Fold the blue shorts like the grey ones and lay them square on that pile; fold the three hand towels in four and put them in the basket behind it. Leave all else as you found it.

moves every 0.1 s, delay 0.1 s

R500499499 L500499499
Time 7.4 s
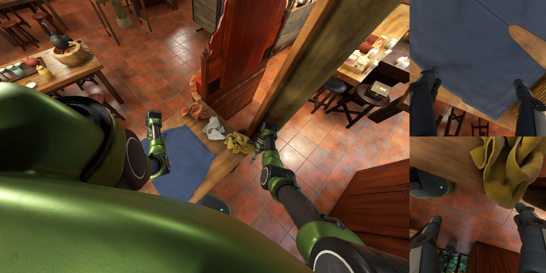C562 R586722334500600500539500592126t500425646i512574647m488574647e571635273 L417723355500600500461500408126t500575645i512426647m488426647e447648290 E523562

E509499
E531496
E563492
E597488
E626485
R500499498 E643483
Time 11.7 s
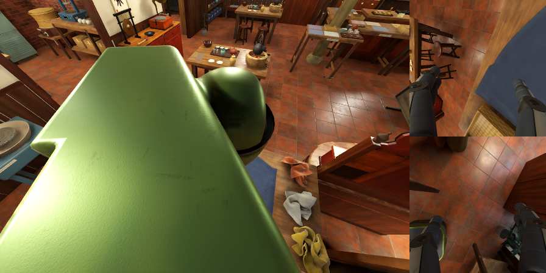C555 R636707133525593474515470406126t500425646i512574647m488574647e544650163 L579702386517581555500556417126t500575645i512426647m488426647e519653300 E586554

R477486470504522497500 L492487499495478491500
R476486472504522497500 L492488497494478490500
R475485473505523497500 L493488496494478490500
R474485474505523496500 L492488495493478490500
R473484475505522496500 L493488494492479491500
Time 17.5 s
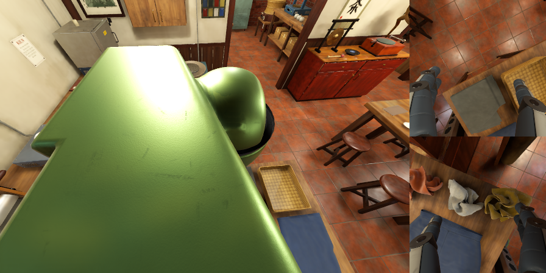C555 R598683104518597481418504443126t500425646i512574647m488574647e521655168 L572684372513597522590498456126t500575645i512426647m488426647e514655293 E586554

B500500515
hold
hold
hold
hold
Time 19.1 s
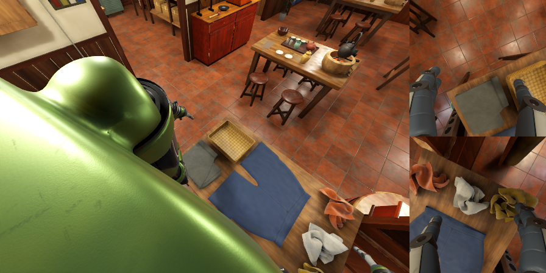C562 R659681228526597502492504400126t500425646i512574647m488574647e561652210 L435681377491597524591498542126t500575645i512426647m488426647e459652281 E535561

E360519
E385516
E417511
E451506
hold
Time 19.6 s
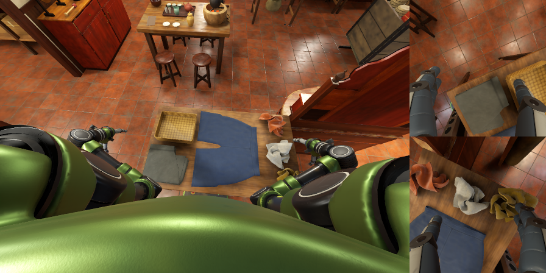C566 R637680314521597516547504412126t500425646i512574647m488574647e563651246 L368680321479597515554498584126t500575645i512426647m488426647e439651252 E503566

hold
hold
hold
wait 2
R497499503t500505500i500495500m500495500 L507499505500500499500t500495500i500505500m500505500
R493498507500500501500t500512500i500488500m500488500 L515497513500501499500t500488500i500512500m500512500
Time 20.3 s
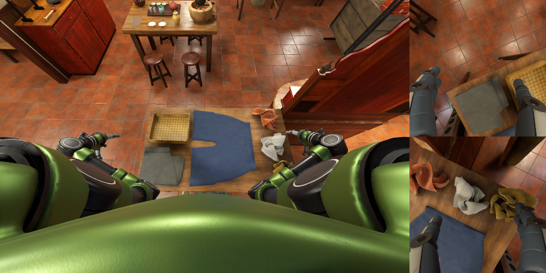C566 R633680321520597517551504414126t500425646i512574647m488574647e563651249 L363680314479597514550498587126t500575645i512426647m488426647e438651249 E500566

R487497514499500502500 L527496523499501498500t500488500i500512500m500512500
R484496519499500503500t500511499i500489499m500489499 L535494531499502497500t500489500i500511500m500511500
R481496522498500504500t500511499i500489499m500489499 L541493536499502496500t500489500i500511500m500511500
R481496523498500504500t500511500i500489500m500489500 L543493538499502496500t500489500i500511500m500511500
R480495523498499504500t500512500i500488500m500488500 L544493538499502496500t500489500i500511500m500511500
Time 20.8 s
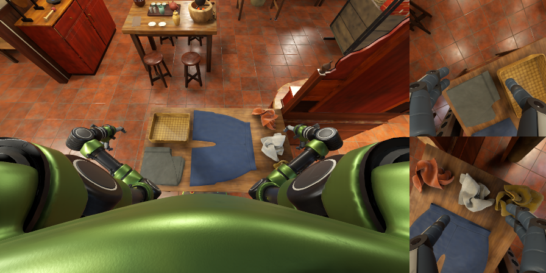C566 R626678329516598514551504414093t500444645i512554646m488554646e564651252 L377678327483598513552498586094t500556646i512445647m488445647e439651251 E500566

R480495523499499504500t500513500i500487500m500487500 L544494537499502496500t500489500i500511500m500511500
R479495523499499504500t500502500i500499500m500499500 L545494537500502496500t500489500i500511500m500511500
R479495523499500504500t500510500i500492500m500492500 L545494536500502496500t500496500i500503500m500503500
R479496523499500505500t500503500i500496500m500496500 L545494536500502495500t500484498i500512499m500512499
R480496523499500505500t500510500i500492500m500492500 L545494536499502495500t500498500i500502500m500502500
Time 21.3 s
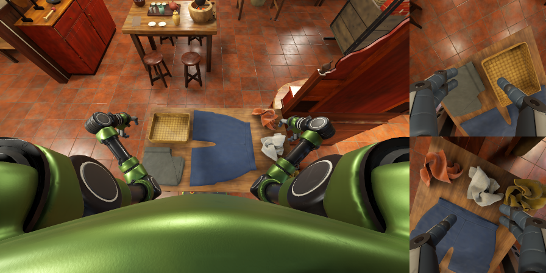C566 R618677337511599513551505414072t500455646i512545647m488545647e565650255 L394676341488599512554497584071t500544646i512456647m488456647e439651253 E500566

R480496523499500504500t500523496i500482498m500482498 L546494535499502495500t500485498i500512499m500512499
R479495523499499504500t500506500i500496500m500496500 L547495534499502496500t500504500i500498500m500498500
R479495522499499504500t500495500i500503500m500503500 L548495532499502496500t500504500i500498500m500498500
R479495522499499504500i500508501m500508501 L549496531499502496500
R479496521498500503500 L550495530499503497500
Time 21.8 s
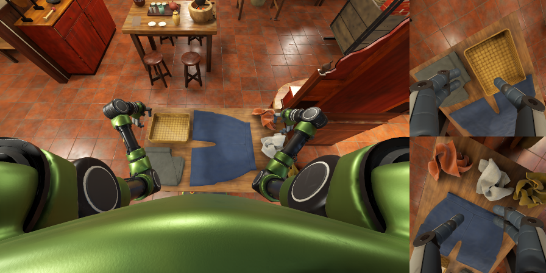C566 R610675347505599511551506414056t500464645i512537646m488537646e567649260 L413674356494599510556495583061t500539645i512461647m488461647e438650260 E500566

R480496521498500502500 L551496529499503498500
R480497521498500501500 L552496528499504498500
R479497521498500501500 L552497526498504499500
R479497521498500501500 L552497525498504499500
R479497520498500501500 L553498524498504499500
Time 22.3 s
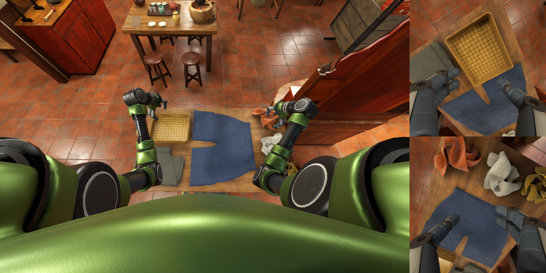C566 R600674357503600507551504414064t500458645i512540647m488540647e568648267 L436673369497600507560497580064t500541645i512460647m488460647e441647271 E500566

R480496520498500501500 L554498523498504499500
R479496520498500501500 L554498522498504499500
R479497519498500501500 L554498521498504499500
R479497519498500501500 L554499521498504499500
R480497519498500501500 L555499521499505498500
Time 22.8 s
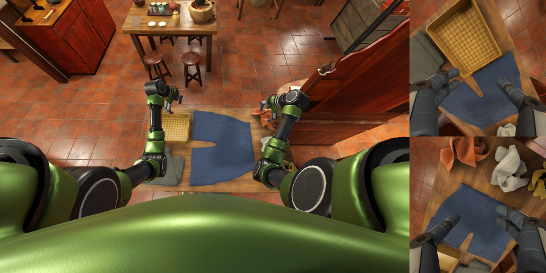C566 R593673365502600504551502414064t500458645i512540647m488540647e568646272 L456672378498600504564499577064t500541645i512460647m488460647e445645279 E500566

R480496519498500501500 L555499520499504498500
R480497519 L555499519498504499500
R480497518498500501500 L554498519498504499500
R482497516 L546498516
R486497512 L536499512499503499500
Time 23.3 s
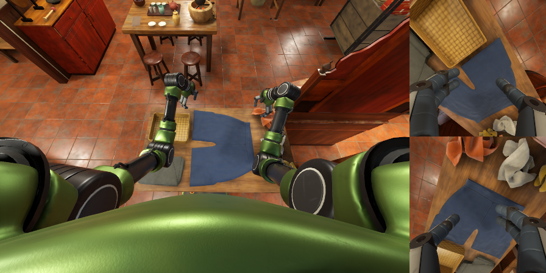C566 R584672373500600500551500414064t500458645i512540647m488540647e567644279 L481672387499600500569500573064t500541645i512460647m488460647e454638291 E500566

R491498507 L521499507
L510499502
hold
hold
hold
